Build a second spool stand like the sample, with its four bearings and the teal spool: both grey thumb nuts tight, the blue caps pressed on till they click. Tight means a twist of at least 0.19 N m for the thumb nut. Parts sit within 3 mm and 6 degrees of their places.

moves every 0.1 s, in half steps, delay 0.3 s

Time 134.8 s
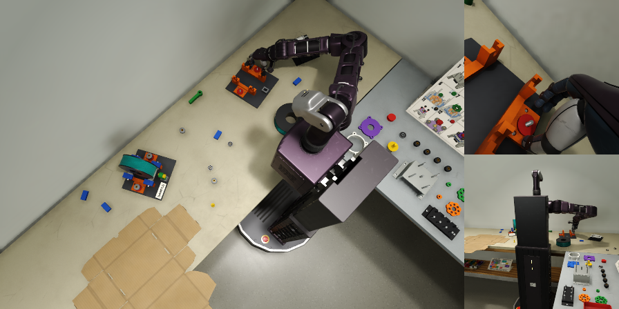C573 R526817453499600499418500557041t512513604i520566606m505567605r491535553l481533547e606747428

Rl500500501
Rl500500501
R498498499l500500501
Rt500498500i499503500m500498499
Rt500492501i498510501m499487493
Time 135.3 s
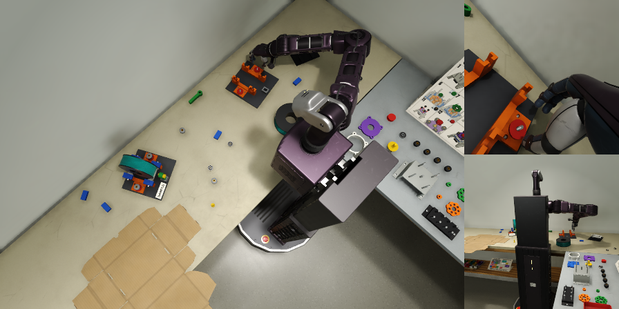C573 R526809453499600498418500557039t513514605i520565606m505565605r491534555l482533549e608744428

Rt500483500i496518500m499474477
Rt500479499i495518499m500474468
Rt500483498i494514497m501485466
Ri497508498m500497481
Ri498504499m501499492
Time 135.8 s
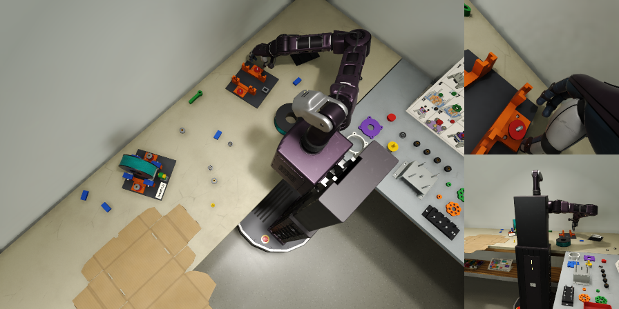C573 R526809453499600498418500557044t512506605i518575607m504552597r491534555l482533550e608744428

Rm500500496
Rt500503501i499494502
R499484497t500511501i499488501m500500498
R499466497i500488501
